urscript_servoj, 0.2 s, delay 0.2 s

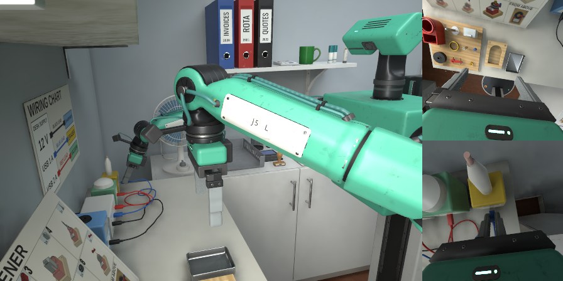R joints 92 46 -101 65 87 -57 22, 814 -427 46, 45 1 -90, -1 -100 -2, 11. L joints 104 38 -82 89 101 -106 53, 622 212 257, 0 0 -100, 0 -100 0, 110. Torso joints 599. Base. Camera 720 684 523, -21 -93 -29, -97 23 -3
servoj([1.6107, 0.8033, -1.7693, 1.1310, 1.5108, -0.9866, 0.3889]) # right
rq_move(229) # right
servoj([1.8148, 0.6678, -1.4376, 1.5455, 1.7603, -1.8555, 0.9188]) # left
rq_move(0) # left
set_torso([0.599])
set_base([0.000, 0.000, 0.0000])

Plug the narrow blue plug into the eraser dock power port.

servoj([1.5985, 0.7707, -1.7570, 1.0671, 1.5273, -0.9879, 0.3522]) # right
rq_move(255) # right
servoj([1.8137, 0.6657, -1.4384, 1.5409, 1.7593, -1.8551, 0.9161]) # left
set_base([0.000, 0.000, 0.0001])
